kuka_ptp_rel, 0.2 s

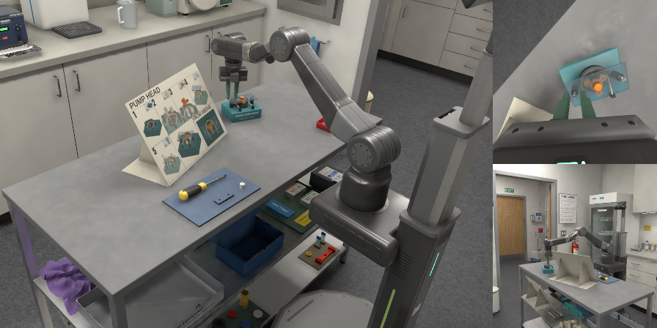R joints 2 68 31 0 81 -150, 787 -91 98, 0 0 -100, -53 -85 0, 20. Torso joints 522. Base. Camera -496 1096 901, 59 -60 -54, -68 -73 6

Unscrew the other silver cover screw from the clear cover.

PTP_REL {A1 0.03, A2 -0.36, A3 -0.38, A4 0.00, A5 0.73, A6 -0.02}
